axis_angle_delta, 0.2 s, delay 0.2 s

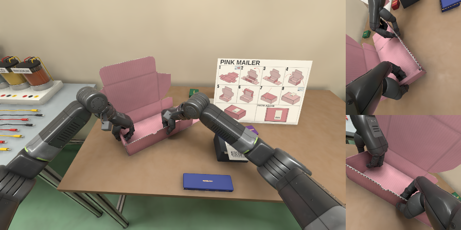R 517 30 45, -10 18 -98, 82 58 3, 0, tips 18 27 123, 21 39 121, 5 38 120, -10 43 56, -22 42 51. L 470 216 43, -11 29 -95, -51 81 30, 11, tips 16 -38 123, 23 -64 125, 6 -64 122, -10 -43 56, -22 -42 51. Base. Head 0 42. Camera 84 1 544, 72 0 -69, 0 -100 0

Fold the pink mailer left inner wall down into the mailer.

right position: -0.1 0.0 -1.7; rotation: -0.78 0.43 -0.46 0.6; thumb: 0.1 3.6 -1.5; index: -0.4 -1.0 -0.6; middle: -0.1 -0.9 -0.6; ring: 0.0 0.0 0.1; little: 0.0 0.0 0.0
left position: 0.1 -0.1 0.1; rotation: 0.79 0.60 -0.07 3.1; gripper: 0.0; thumb: 0.7 -3.3 -1.8; index: -0.2 1.6 -0.6; middle: 0.0 0.8 -0.3; ring: 0.0 0.1 0.1; little: 0.1 0.1 0.0
base: 0.0 0.0 0.0
